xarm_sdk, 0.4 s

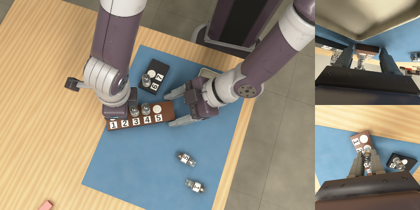R 529 -320 70, 1 -1 -100, -97 -25 -1, 21. L 487 -196 19, 27 -65 -71, 92 39 0, 64. Camera 690 -184 756, -27 -7 -96, -24 97 -1
right.set_servo_cartesian([529.2, -319.8, 69.7, -179.6, -0.5, -75.7])
right.set_gripper_position(187)
left.set_servo_cartesian([487.4, -195.8, 19.1, -179.6, 44.6, 113.3])
left.set_gripper_position(577)

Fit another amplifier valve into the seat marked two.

right.set_servo_cartesian([528.9, -320.0, 68.0, -179.4, -0.6, -75.7])
right.set_gripper_position(0)
left.set_servo_cartesian([486.7, -195.3, 18.0, -179.7, 44.6, 113.3])
